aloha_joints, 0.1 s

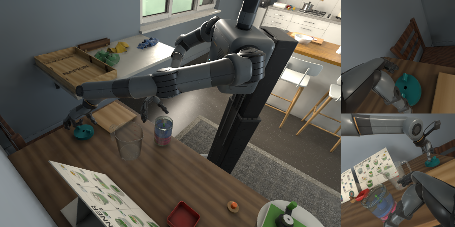R joints 30 52 -76 118 40 -4 76, 391 76 108, -38 82 -42, 91 42 -1, 96, tips 17 -13 122, 29 105 124, 6 107 125, -18 107 121. L joints 77 25 -93 36 -109 42 -125, 749 108 65, -1 -1 -100, -98 -22 1, 96, tips 17 12 122, 29 -106 124, 6 -107 125, -13 -40 66. Torso joints 761. Base. Camera 436 794 747, -12 -75 -65, -99 8 10
[1.338, 0.442, -1.625, 0.631, -1.909, 0.738, -2.176, 1.00, 0.017, 0.012, 0.122, 0.029, -0.106, 0.124, 0.006, -0.107, 0.125, -0.013, -0.040, 0.066, 0.519, 0.914, -1.325, 2.051, 0.703, -0.065, 1.325, 1.00, 0.017, -0.013, 0.122, 0.029, 0.105, 0.124, 0.006, 0.107, 0.125, -0.018, 0.107, 0.121, 0.761, 0.000, 0.000, 0.000]

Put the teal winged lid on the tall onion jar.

[1.338, 0.442, -1.625, 0.631, -1.909, 0.738, -2.176, 1.00, 0.017, 0.013, 0.122, 0.029, -0.106, 0.124, 0.006, -0.107, 0.125, -0.013, -0.040, 0.066, 0.519, 0.913, -1.324, 2.051, 0.703, -0.065, 1.325, 1.00, 0.017, -0.013, 0.122, 0.029, 0.107, 0.124, 0.006, 0.107, 0.125, -0.018, 0.107, 0.121, 0.761, 0.000, 0.000, 0.000]
